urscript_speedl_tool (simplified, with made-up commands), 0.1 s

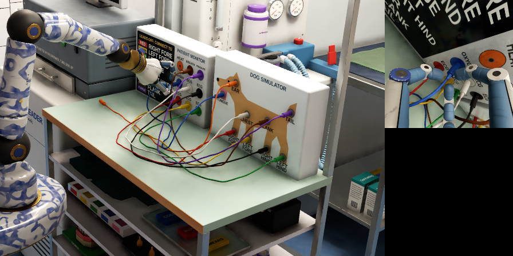R -36 724 1998, 65 58 49, 75 -41 -51, 22, tips 0 -19 133, 17 9 133, -17 10 133. Base. Camera 842, 2 40 92, 100 -5 0

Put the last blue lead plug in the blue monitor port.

speedl(in_tool([-0.006, -0.008, -0.038, 0.00, 0.00, 0.00]), a=5)
rq_move(214)
set_thumb([0.000, 0.000, 0.000])
set_index([0.000, 0.000, 0.000])
set_middle([0.000, 0.000, 0.000])
set_base([0.000, 0.000, 0.00])
